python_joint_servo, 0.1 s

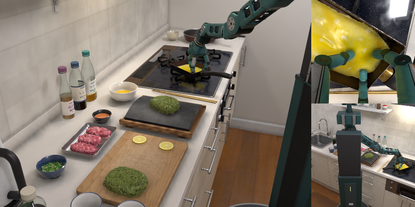R joints 81 45 32 14 -39 157, 184 -576 62, -1 -1 -100, -39 92 0, 46, tips 0 -29 152, 27 15 152, -29 17 152. Torso joints 811. Base. Camera 722 943 681, -18 -87 -45, -98 21 0
arm.servo_j([1.421, 0.793, 0.566, 0.250, -0.688, 2.746])
arm.gripper.move(0.046)
arm.move_thumb(0.000, -0.029, 0.152)
arm.move_index(0.027, 0.015, 0.152)
arm.move_middle(-0.029, 0.017, 0.152)
torso.move(0.811)
base.move(0.000, 0.000, 0.000)

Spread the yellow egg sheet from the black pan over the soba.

arm.servo_j([1.420, 0.801, 0.537, 0.255, -0.671, 2.739])
arm.gripper.move(0.038)
arm.move_thumb(0.000, -0.024, 0.152)
arm.move_index(0.023, 0.013, 0.152)
arm.move_middle(-0.026, 0.015, 0.152)
